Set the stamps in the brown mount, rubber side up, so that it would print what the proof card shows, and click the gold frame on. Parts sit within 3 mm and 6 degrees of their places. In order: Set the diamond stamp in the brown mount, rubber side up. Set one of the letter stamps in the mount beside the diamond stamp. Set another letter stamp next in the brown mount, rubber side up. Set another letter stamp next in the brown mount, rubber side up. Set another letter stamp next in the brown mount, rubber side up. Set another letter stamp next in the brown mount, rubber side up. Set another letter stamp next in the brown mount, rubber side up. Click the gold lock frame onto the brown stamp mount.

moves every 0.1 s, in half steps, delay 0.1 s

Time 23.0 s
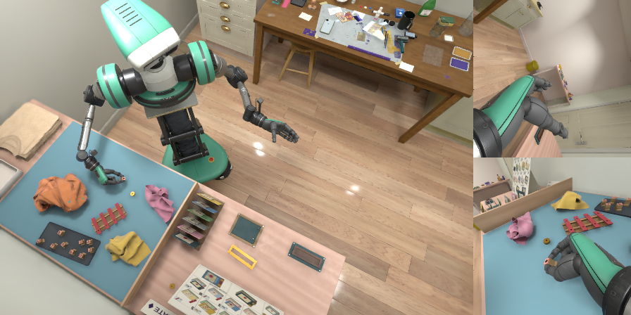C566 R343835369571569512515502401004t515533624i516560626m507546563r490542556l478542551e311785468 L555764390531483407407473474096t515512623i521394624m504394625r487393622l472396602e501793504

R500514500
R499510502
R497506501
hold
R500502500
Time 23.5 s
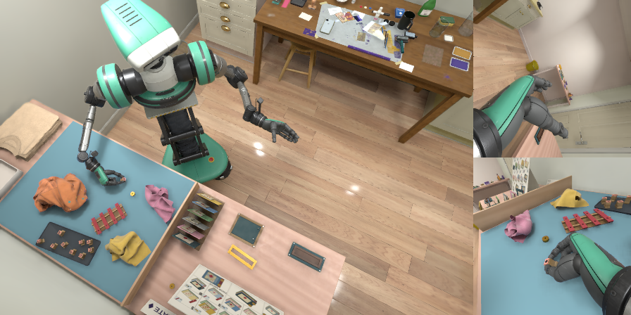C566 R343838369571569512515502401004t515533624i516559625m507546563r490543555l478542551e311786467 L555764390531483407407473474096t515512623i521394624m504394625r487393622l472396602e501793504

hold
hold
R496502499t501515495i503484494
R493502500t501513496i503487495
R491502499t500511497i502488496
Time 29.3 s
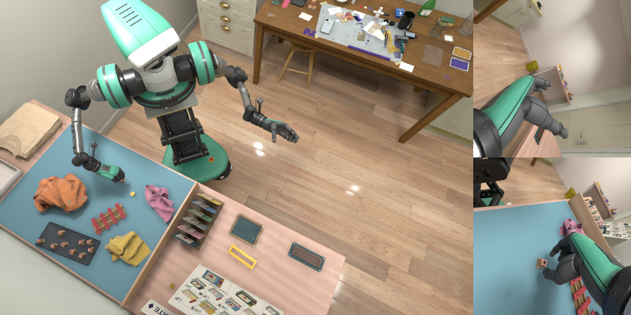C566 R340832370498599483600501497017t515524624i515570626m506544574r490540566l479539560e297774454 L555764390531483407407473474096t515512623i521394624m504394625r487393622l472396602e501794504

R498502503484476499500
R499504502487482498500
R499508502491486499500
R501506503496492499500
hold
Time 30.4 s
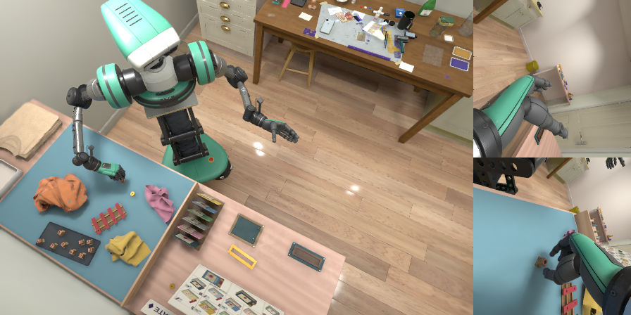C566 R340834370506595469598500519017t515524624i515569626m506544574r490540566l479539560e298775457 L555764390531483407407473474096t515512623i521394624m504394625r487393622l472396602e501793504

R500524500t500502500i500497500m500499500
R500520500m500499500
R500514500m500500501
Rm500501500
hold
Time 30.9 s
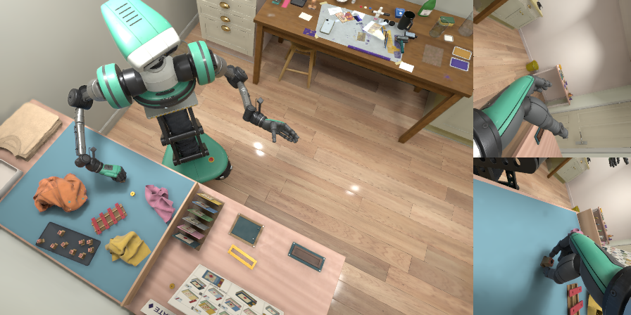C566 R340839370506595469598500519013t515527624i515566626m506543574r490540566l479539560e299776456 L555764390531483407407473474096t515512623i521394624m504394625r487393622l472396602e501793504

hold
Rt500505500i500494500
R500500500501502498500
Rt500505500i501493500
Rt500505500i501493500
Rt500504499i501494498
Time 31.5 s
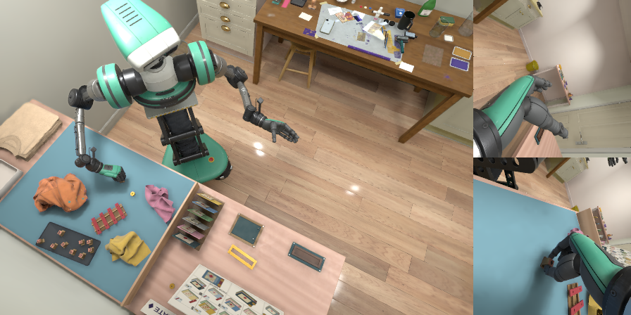C566 R340839370506595469598500518006t515531625i516561626m506544574r490540566l479539560e299776456 L555764390531483407407473474096t515512623i521394624m504394625r487393622l472396602e501793504

R500498500t501510497i502489496m500500498r500500498l500500498
R500492500t502517494i503484493m500500497r500500497
R500480500t502518494i503484494m500500497r500500497l501500497
R499464502t502519494i502482494m500500497r500500497
R501454503t502518494i502482493m500500497r500500497l501501498
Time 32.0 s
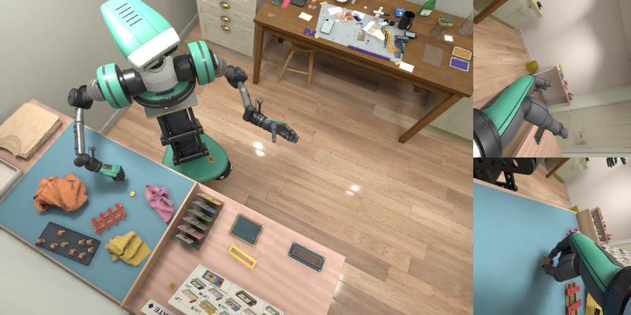C566 R340836370506595469598500518004t515532624i517559626m506544571r490540563l479539557e299776456 L555764390531483407407473474096t515512623i521394624m504394625r487393622l472396602e501793504

R502466501m500500497r500500497l500500498
Rm500500497r500500497l500500498
hold
Rm500500497r500501497l500501498
R498496499
R499482497t503518494m500500497l500501498
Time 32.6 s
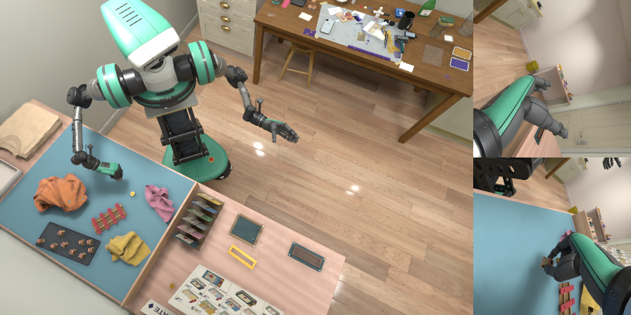C566 R341831370506595469598500518004t515532624i517559626m506544566r491540559l479540554e298774457 L555764390531483407407473474096t515512623i521394624m504394625r487393622l472396602e501793504

R499468494
R497456483m500501498r499501499l500501498
R496448468e482484466
R495442448500498500500
R492442434r500502499
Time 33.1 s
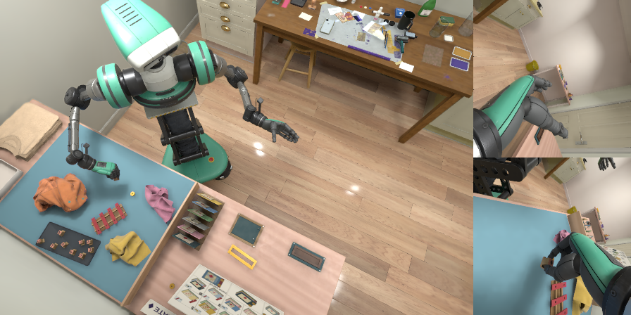C566 R340822366506595469598500518004t515532624i517559626m506545563r490541556l478542551e296773454 L555764390531483407407473474096t515512623i521394624m504394625r487393622l472396602e501794504

R490440430
R489440432
R489442439
R489448449498498499500
R493460461
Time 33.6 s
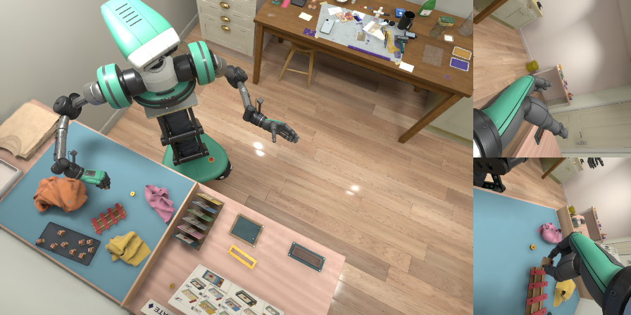C566 R337806349506595469598500519005t515532624i517559626m506545563r490543556l478542550e292766435 L555764390531483407407473474096t515512623i521394624m504394625r487393622l472396602e501794504

R496470471
R497484483
hold
hold
Rt504518494
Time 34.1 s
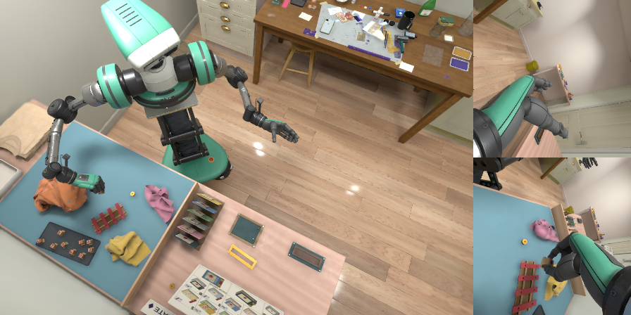C566 R336800342507595469598499520005t515532624i517559626m506545563r490543556l478542550e292762429 L555764390531483407407473474096t515512623i521394624m504394625r487393622l472396602e501794504

hold
B502501502
B506504506
B511507511
B516509515
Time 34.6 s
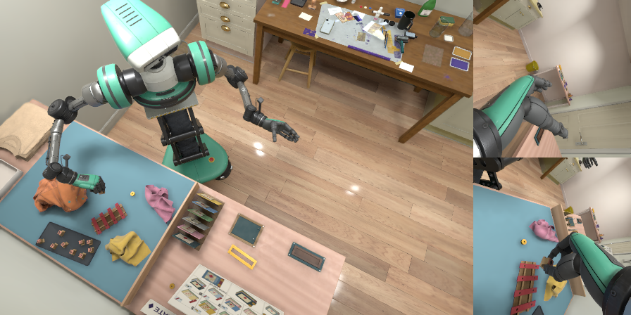C566 R338800341507595468598499520005t517532624i517558626m506545563r490543556l478542550e293763427 L556763390532482407407473474096t515512623i521394624m504394625r487393622l472396602e501794504

B520512519
B523514523
B527517527
B531519531
B534521534
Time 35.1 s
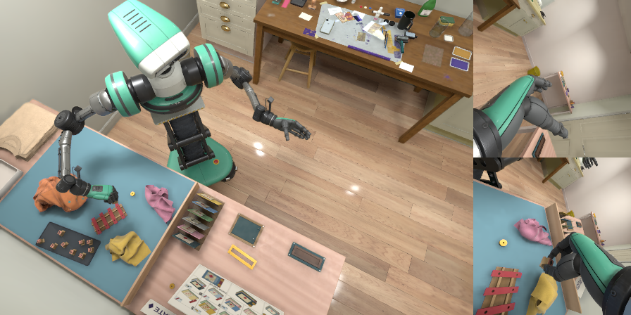C566 R358800328510595469596499528005t517532624i517558626m506545563r490543556l478542550e306763411 L572764393539482409410473467096t515512623i521394624m504394625r487393622l472396602e508794503

B537523537
B540525540
B542527542
B544528544
B546529546
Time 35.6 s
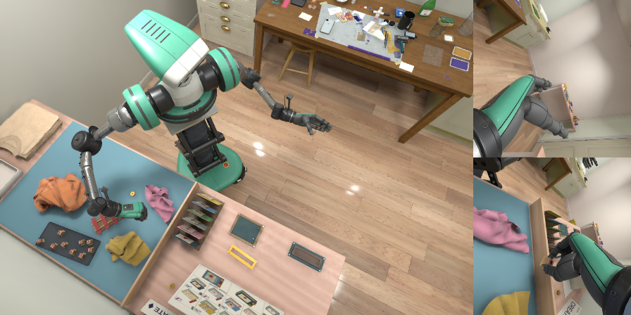C566 R397800308514595471591499541005t517532624i517558626m506545563r490543556l478542550e334763383 L599764403551483416415473454096t515512623i521394624m504394625r487393622l472396602e521794503

B547530547
B547531548
B548531549
B548531549
B548531548
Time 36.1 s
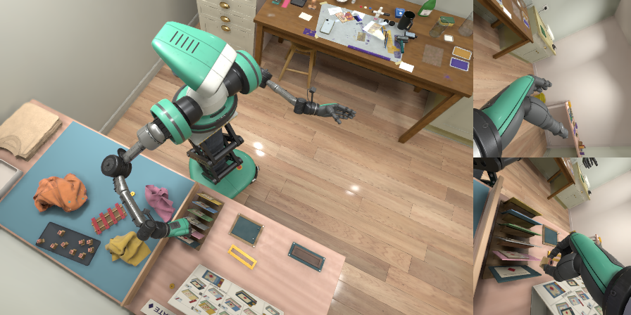C566 R449800291519595474583499556005t517532624i517558626m506545563r490543556l478542550e374763353 L632764420565483426425473440096t515512623i521394624m504394625r487393622l472396602e537794505

B547530547
B545529546
B544528544
B542527542
B540525539
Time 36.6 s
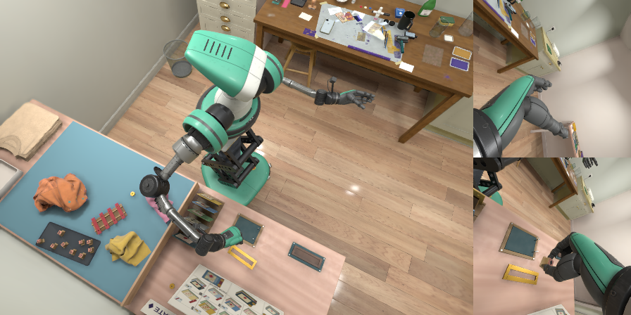C566 R502800283523595477572499570005t517532624i517558626m506545563r490543556l478542550e418762332 L661764442577483438436473428096t515512623i521394624m504394625r487393622l472396602e553794509

B537523537
B534521534
R497498501 B530519531
B527517527
B523514523
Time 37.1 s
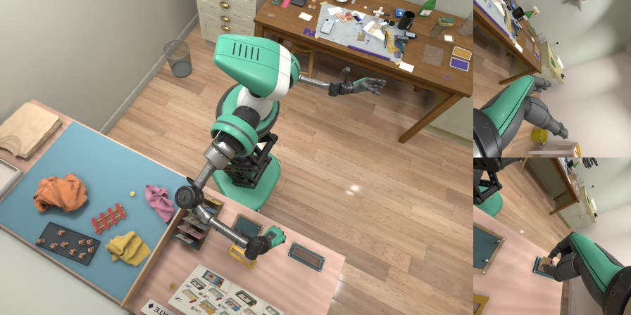C566 R544800284525595481562499579005t517532624i517558626m506545563r490543556l478542550e454762321 L680764462584483449446473420096t515512623i521394624m504394625r487393622l472396602e564794514

B519512519
B515509515
B511506510
B506503506
hold
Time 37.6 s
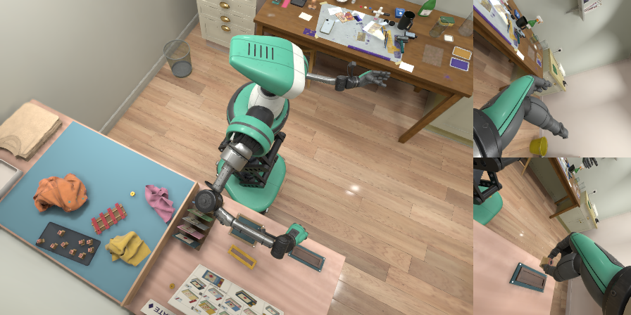C566 R565800287527595482557500582005t517532624i517558626m506545563r490543556l478542550e472762317 L688764473587483455452473417096t515512623i521394624m504394625r487393622l472396602e569794518

hold
hold
hold
hold
R508494496t501518494
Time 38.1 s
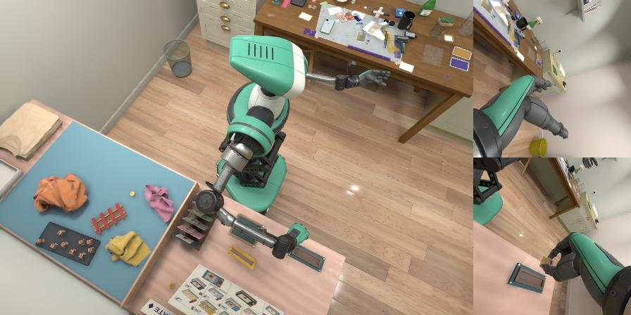C566 R565800287527595482556499583005t517532624i517558626m506545563r490543556l478542550e473763317 L688764474588482455452473417096t515512623i521394624m504394625r487393622l472396602e569794518

R514492487501498498500
R519512479502496497500
R527538472505494496500
R530552464
R530554457502498497500
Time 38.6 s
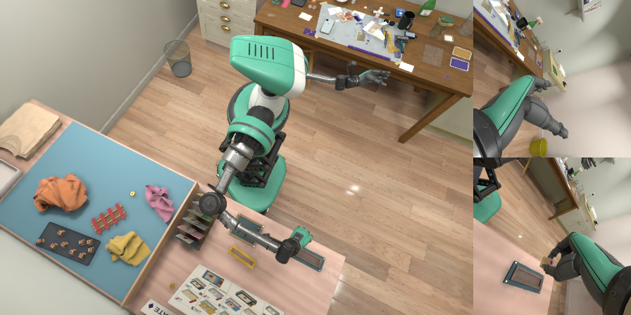C566 R570803283529595485554497584005t516532624i517559626m506545563r490543556l478542550e477759313 L688764474588482455452473417096t515512623i521394624m504394625r487393622l472396602e569794518

R526554455501498496500
R524550451498500496500e549522485
R528550453497500498500e557560498
R545552460497498501500
R563552468496496502500
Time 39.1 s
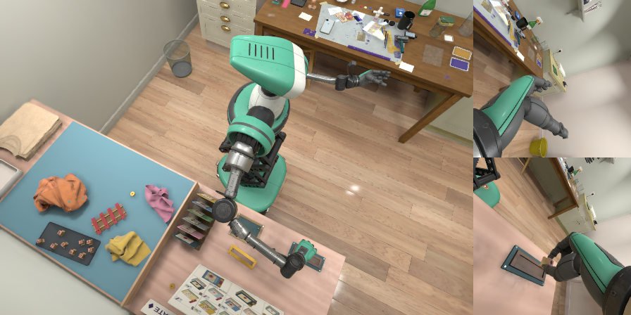C566 R577817271531594486553495585005t516532624i517559626m506545563r490543556l478542550e490761308 L688764474588483455452473417096t515512623i521394624m504394625r487393622l472396602e569794518

R569544477
R564538486499498502500
R545534492
R524534497499500502500
R507524500
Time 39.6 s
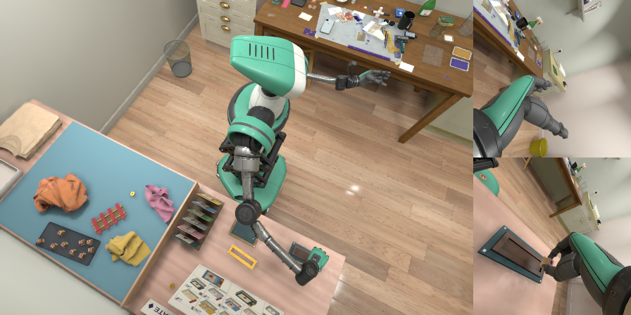C566 R592828265530594486551496586005t516532624i517559626m506545563r490543556l478542550e513771309 L688764474588483455452473417096t515512623i521394624m504394625r487393622l472396602e569794518

hold
hold
hold
hold
R506508495497496501500
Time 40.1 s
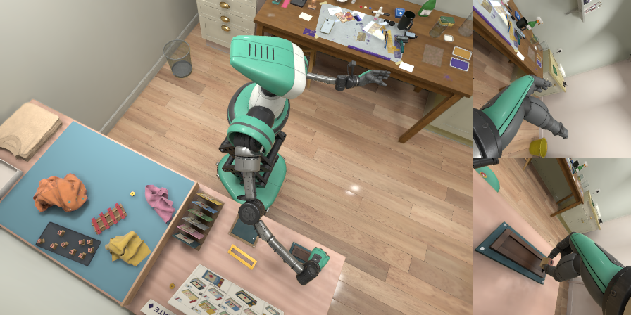C566 R593832265530594486551497586005t516532624i517559626m506545563r490543556l478542550e515772309 L688764474588483455452473417096t515512623i521394624m504394625r487393622l472396602e569794518

R512514489493492503500
R512514494496492502500
R504510498
R500508500
R497508501
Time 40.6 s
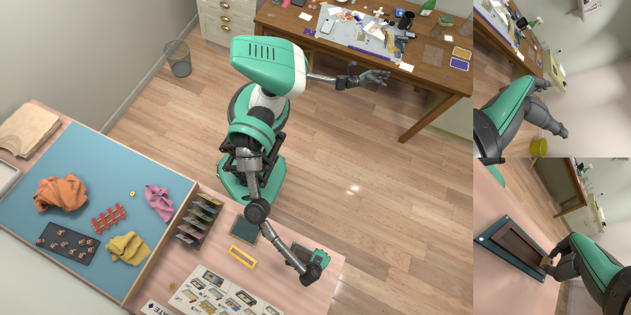C566 R595835264529594485547500588005t516532624i517559626m506545563r490543556l478542550e521771310 L688764474588483455452473417096t515512623i521394624m504394625r487393622l472396602e569794518

hold
hold
hold
R506502499
R509506497498498499500t502514496i501487496
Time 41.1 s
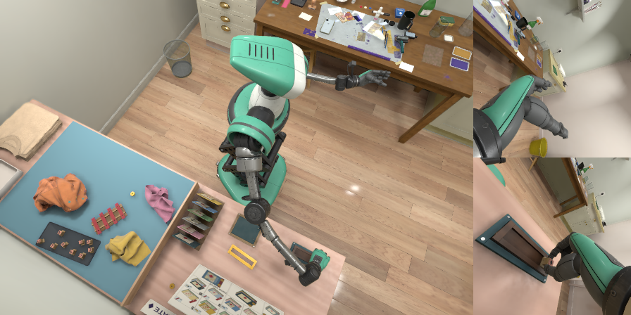C566 R595836264529594485547500588005t516532624i517559626m506545563r490543556l478542550e521772310 L688764474588483455452473417096t515512623i521394624m504394625r487393622l472396602e569794518

Rt500505499i500496499
Rt500499500i500501500
Rt500499500
Rt500498500i500502500
Rt500498500i500502500
Rt500496500i500506500m500500502r500499501l500499501
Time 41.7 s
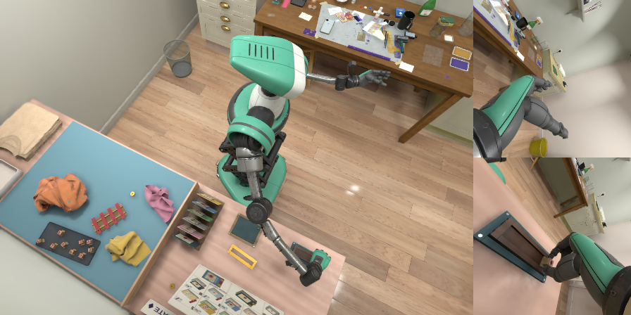C566 R596836263530594484546500589009t516529625i516561626m506545563r490543556l478542550e523772310 L688764474588483455452473417096t515512623i521394624m504394625r487393622l472396602e569794518

Ri499505499r500499502l501497503
Rt499500499m500499507r500498506l500499504
Rt499501500i499501500m500500506r500499504l500499503
R500496500t499499500i499503500m500500503r500497504l500500505
R500482500t500498500m500500502r500498503
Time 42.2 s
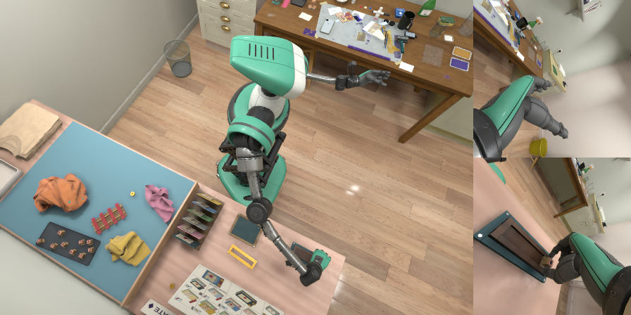C566 R596836263530594484546500589013t515527624i515567626m507545569r490541561l478540555e523772310 L688764474588483455452473417096t515512623i521394624m504394625r487393622l472396602e569794518

R498466499t500498500m500500502r500499503l501500504
R496448499500504500500
R492436502500508500500m500500502r500501502
R481426504499518497500
R472424505499526497500m500500502e406474491
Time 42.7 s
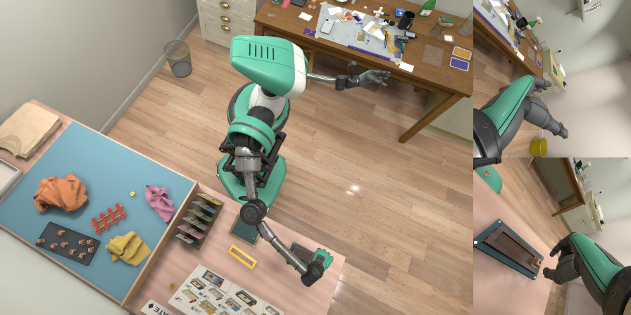C566 R595824263529594482550501587017t515525625i515569625m507544572r490540565l479539559e517770308 L688764474588483455452473417096t515512623i521394624m504394625r487393622l472396602e569794518

R468430507499528497500r500500501
R472440509499526497500
R477454508499520497500m500499501
R485466507499514497500
R493480503
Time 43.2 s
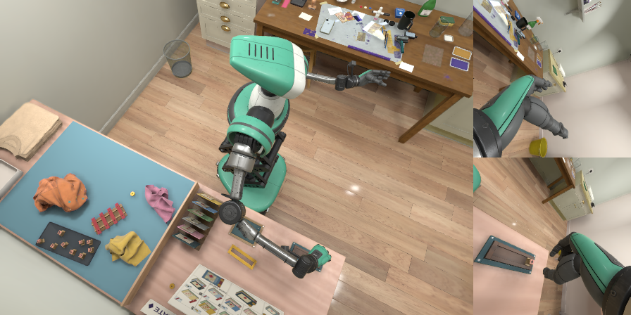C566 R587809265527593475568500573016t515525625i515569625m507544574r490540566l479539560e496761306 L688764474588482455452473417096t515512623i521394624m504394625r487393622l472396602e569794518

R497492501500502500500
hold
hold
hold
B497498495
B493494486
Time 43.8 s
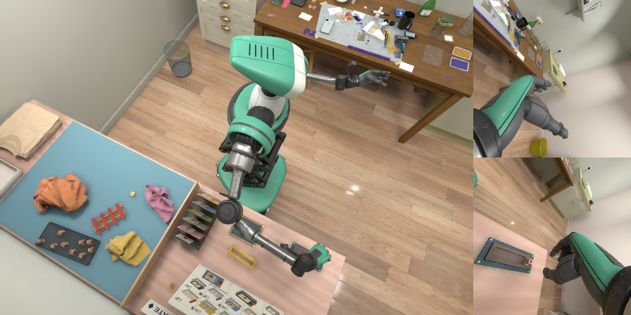C566 R587807265526593474570500572016t515525625i515569625m507543574r490540566l479539560e493759306 L688764474588483455452473417096t515512623i521394624m504394625r487393622l472396602e569794518

B489490475
B484486465
B479482456
R496500499 B475478447
B472476440
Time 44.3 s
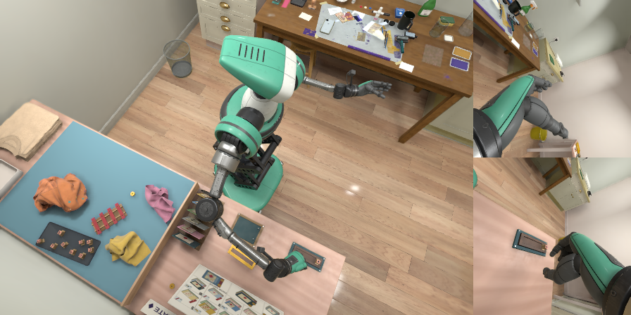C566 R557807257523593471578500563016t515525625i515569625m507543574r490540566l479539560e472759309 L683764452582483445442473423096t515512623i521394624m504394625r487393622l472396602e570794511

B469474433
B466472427
B464471423
B462470420
B461469418
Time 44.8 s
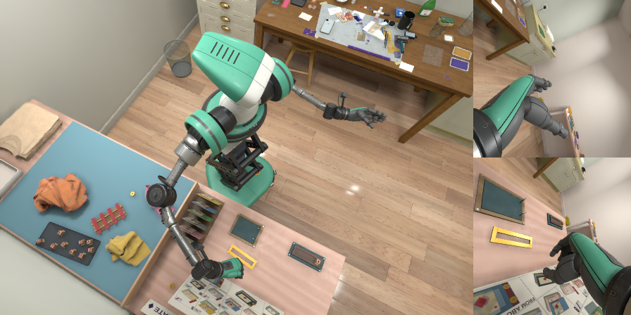C566 R489807252515593466591500541016t515525625i515569625m507543574r490540566l479539560e423759323 L662764407564483426424473441096t515512623i521394624m504394625r487393622l472396602e568794495

B461468418
B462469419
B463470421
B464471425
B467473430
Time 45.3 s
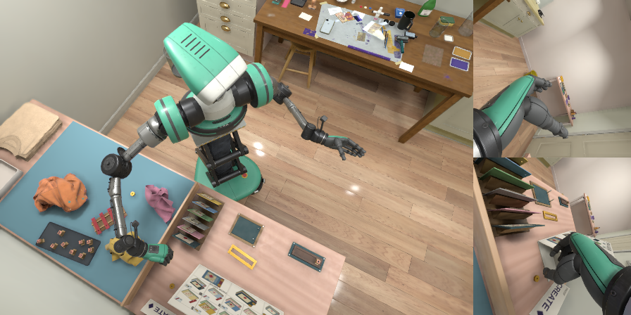C566 R413807268504593464599500512016t515525625i515569625m507543574r490540566l479539560e371759356 L624764366540483410410473466096t515512623i521394624m504394625r487393622l472396602e561794477

B470475436
B474478443
B478481452
B482485461
B487488471
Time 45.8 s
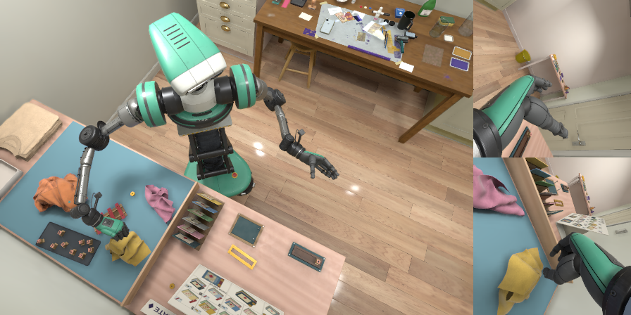C566 R364807293497593463600500490016t515525625i515569625m507543574r490540566l479539560e340759390 L591763344520482404405473486096t515512623i521394624m504394625r487393622l472396602e552794465

B491492481
B496496491
hold
hold
hold
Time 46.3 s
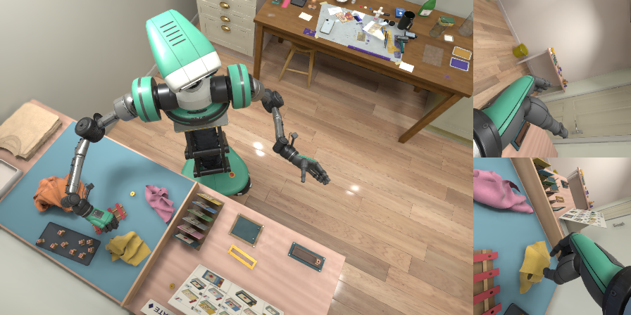C566 R354807300495593463599500486016t515525625i515569625m507543574r490540566l479539560e333759401 L583764340515483403404473490096t515512623i521394624m504394625r487393622l472396602e549794462

hold
hold
hold
hold
hold
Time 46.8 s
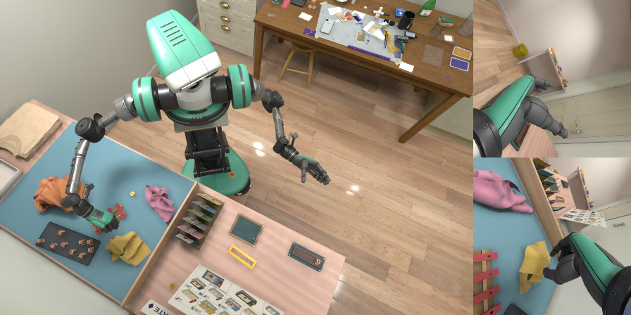C566 R354807300495593464599500486016t515525625i515569625m507543574r490540566l479539560e333759400 L583764340515483403404473490096t515512623i521394624m504394625r487393622l472396602e549794462

R494486498500504500500
R487476498497510501500
R476484496497518501500
R466504493497524501500
R455518488496530502500
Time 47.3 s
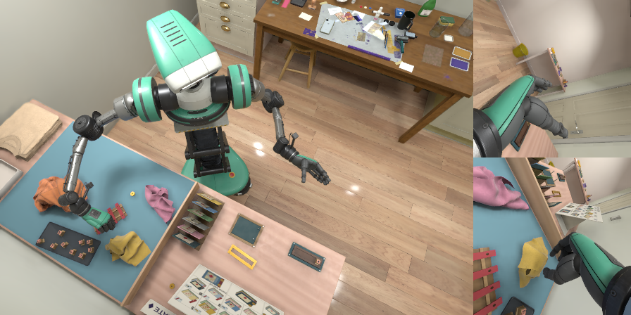C566 R351804299491592463597500476016t515525625i515569625m507543574r490540566l479539560e332757402 L583764340515483403404473490096t515512623i521394624m504394625r487393622l472396602e549794462

R449528486496534502500
R444532483496536502500
R441534483496538502500
R439534482498538503500
R438536481498536503500
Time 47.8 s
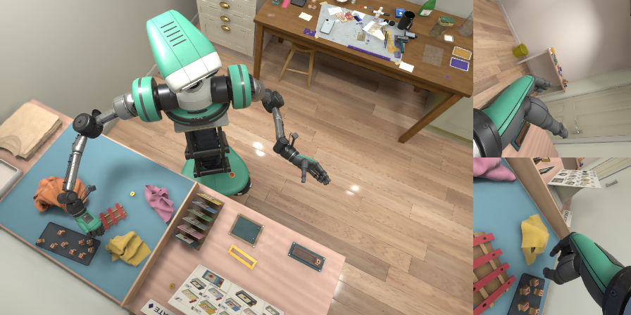C566 R336812295478591465585500447016t515525625i515569625m507543574r490540566l479539560e331757404 L583764340515483403404473490096t515512623i521394624m504394625r487393622l472396602e549794462

R433538480498536503500
R432540482495538504500
R437536483495538504500
R441528486497536505500
R449518486498536503500
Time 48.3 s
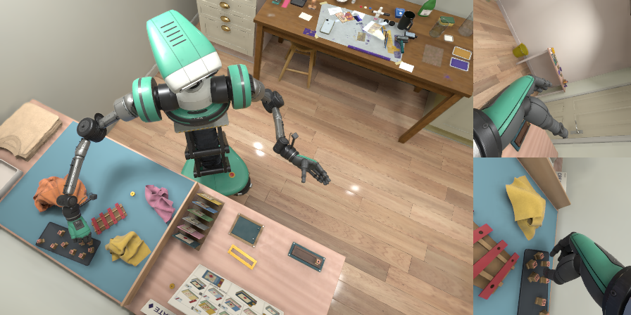C566 R318822291465590473562501421016t515525625i515569625m507543574r490540566l479539560e333761402 L583764340515483403404473490096t515512623i521394624m504394625r487393622l472396602e549794462

R456510486497536505500
R466508486497534505500
R474510489498530503500
R481520492499522502500
R489528495501514503500
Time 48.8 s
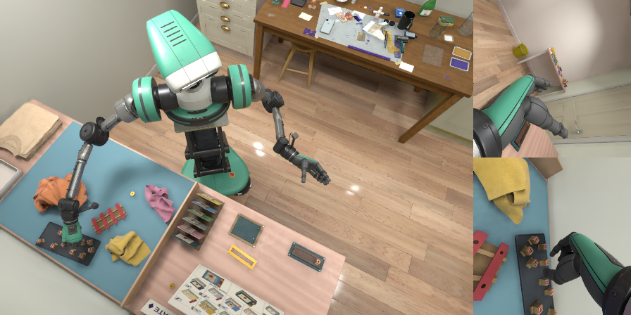C566 R308825288456588483536500407016t515525625i515569625m507543574r490540566l479539560e336764398 L583764340515483403404473490096t515512623i521394624m504394625r487393622l472396602e549794462

R495520497
R498506499
hold
hold
hold
R497522501
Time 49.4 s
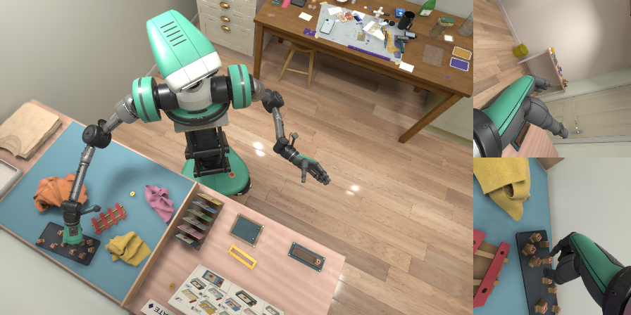C566 R307829287454588485532501405016t515525625i515569625m507543574r490540566l479539560e338766396 L583764340515483403404473490096t515512623i521394624m504394625r487393622l472396602e549794462

R496544502498498499500t500502500i500497500
R499546502t500504499
R500532500t500509498i501492498m500500498r500501498l500500498
R500520500t500504500i500496500m499500500r500501500l500499500
R500512500t500502501i500497501r500500501l500500501
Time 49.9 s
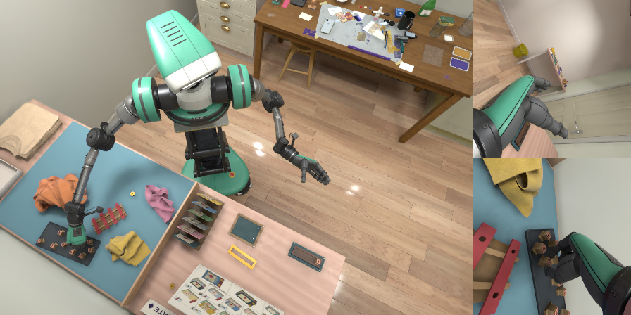C566 R306837287455588484533500406007t515531623i516563624m507543573r490540565l479539559e341770394 L583764340515483403404473490096t515512623i521394624m504394625r487393622l472396602e549794462

Rt500501501i500498501l500500501
Rt500503500i500495500
Rt500505500i501494500
Rt500504499i500496499
R500490500t501510497i502490496m500500498r500500498l500500498
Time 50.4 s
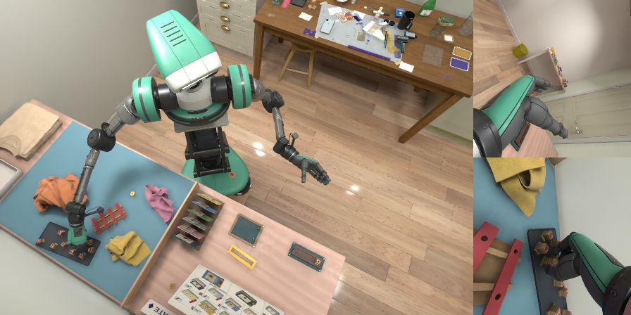C566 R306838287455588484533500406005t515532625i516561626m506543574r490540566l479539560e341771394 L583764340515483403404473490096t515512623i521394624m504394625r487393622l472396602e549794462

R500480500t502517494i503484493m501500497r500500497l501500497
R499464502t502518494i503484494r500500497
R501454503i502484494m500500497r500500497l501501497
R500466500m500500497r500500497
R500486500m500500497r500500497l500500498
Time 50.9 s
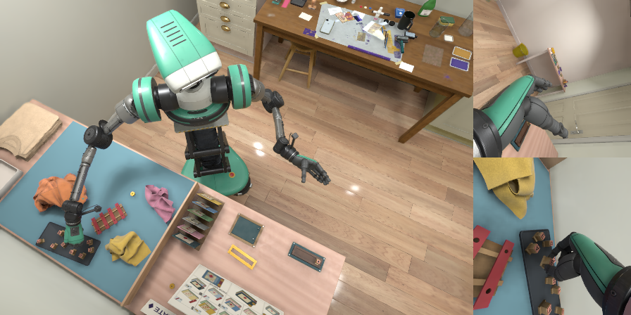C566 R306831288455588484533500406003t515533624i516560625m506543570r490540562l479540556e339768396 L583764340515483403404473490096t515512623i521394624m504394625r487393622l472396602e549794462

Rm500500497r500500497l500500498
hold
R500498500m500500497r500501497l500501498e497492498
R503482502500496500500
R505466503500490500500m500500497l500501498
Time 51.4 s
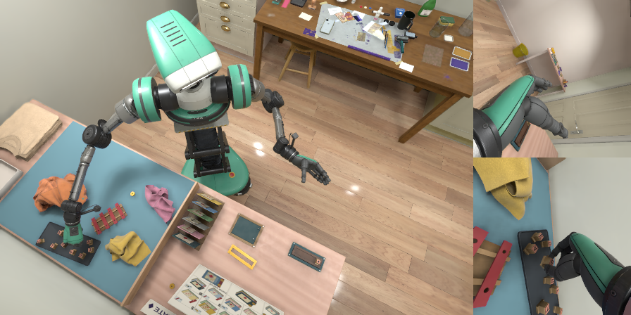C566 R306830288455588484533500406003t515533624i516560625m507544566r491540558l479540553e338767396 L583764340515483403404473490096t515512623i521394624m504394625r487393622l472396602e549794462

R511466505499484502500m500501498r499501499
R516474509498476503500
R520482516497470501500
R521484522497466498500r500502499l500501500
R526482530496464495500
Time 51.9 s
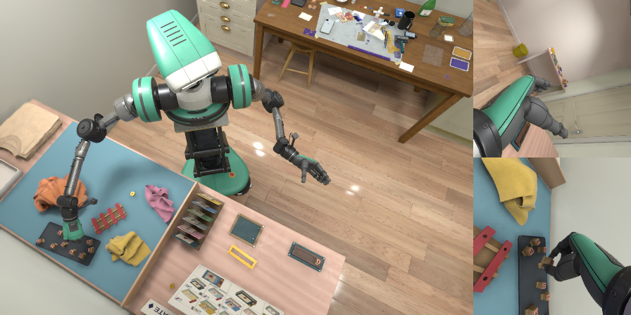C566 R310823290458587474551499414004t515533624i516560625m507545563r490542557l478541551e334761401 L583764340515483403404473490096t515512623i521394624m504394625r487393622l472396602e549794462

R531480539497462493500
R543476547499462494500
R555472550501462496500e487492550
R566468556501464498500e495516560
R570466561502468501500e499522565
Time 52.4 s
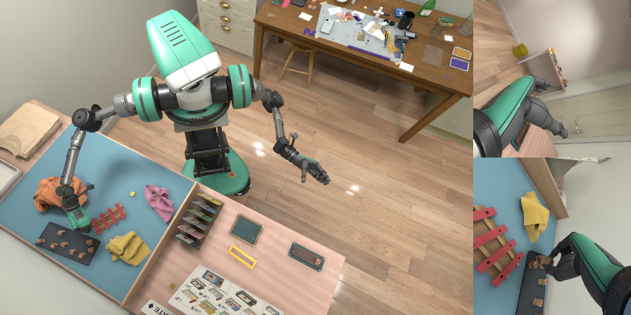C566 R322817300473588460577495437004t515533624i516560625m507545563r490543556l478542551e329756411 L583764340515483403404473490096t515512623i521394624m504394625r487393622l472396602e549794462

R561460559502476504500e501516559
R550460554504484505500e502512553
R535464544
R520472534503500502500
R509484518503502502500
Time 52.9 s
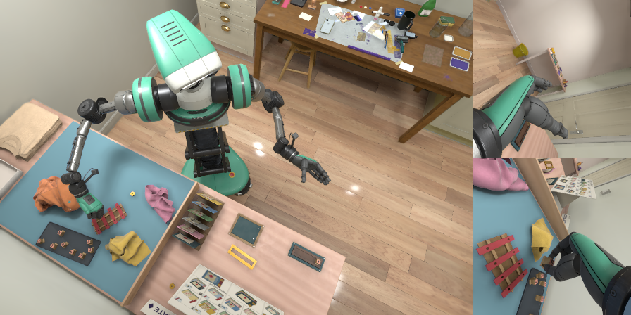C566 R336807314477587457587499450004t515533624i516560625m507545563r490543556l478542551e329760426 L583764340515483403404473490096t515512623i521394624m504394625r487393622l472396602e549794462

hold
hold
hold
B501500502
B502502507
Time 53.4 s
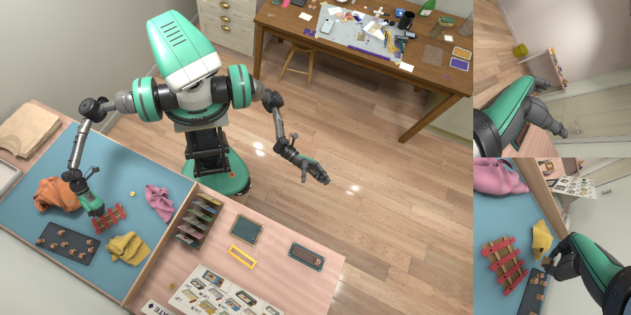C566 R337806315476588459586500449004t515533624i516560625m507545563r490543556l478542551e329760428 L583764340515483403404473490096t515512623i521394624m504394625r487393622l472396602e549794462

B504504516
B507506525
B509507533
B511509540
B513511548
